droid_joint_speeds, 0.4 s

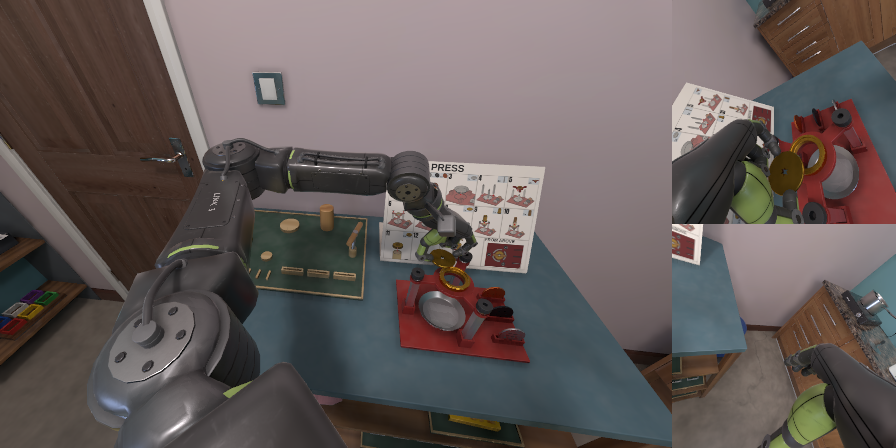R joints 61 69 -34 127 -110 95 -133, 423 -295 251, 0 0 -100, 100 0 0, 96, tips 15 -12 123, 21 106 124, 4 106 125, -13 107 122, -28 104 102. L joints 97 63 -94 113 79 -57 26, 488 220 181, 0 0 -100, -88 47 1, 29, tips 16 -17 107, 17 -77 108, 7 -45 62, -10 -42 56, -22 -41 51. Torso joints 411. Base. Head 51 38. Camera 77 67 573, 50 61 -62, 77 -63 0

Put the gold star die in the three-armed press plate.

[0.00, 0.00, 0.00, 0.01, 0.00, 0.00, 0.00, 0.00, 0.000, 0.000, 0.000, 0.000, 0.000, 0.000, 0.000, 0.000, 0.000, 0.000, 0.000, 0.000, 0.000, 0.000, 0.000, -0.07, -0.25, 0.00, -0.10, -0.16, 0.01, 0.22, 0.86, 0.000, 0.000, 0.000, 0.000, 0.000, 0.000, 0.000, 0.000, 0.000, 0.000, 0.000, 0.000, 0.000, 0.000, 0.000, 0.000, 0.000, 0.000, 0.000, 0.00, 0.00]
